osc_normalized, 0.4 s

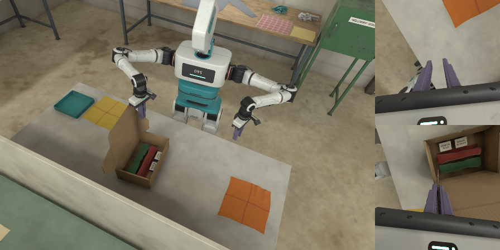R 477 -223 276, -1 0 -100, 93 -36 0, 5. L 388 323 227, 0 0 -100, 91 -42 0, 30. Base. Camera 1344 238 1327, -64 -14 -75, -30 95 7

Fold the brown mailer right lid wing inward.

[0.034, -0.012, 0.005, -0.002, -0.003, -0.142, 0.88, 0.000, 0.000, 0.000, 0.000, 0.000, 0.000, 0.53, 0.000, 0.000, 0.000]
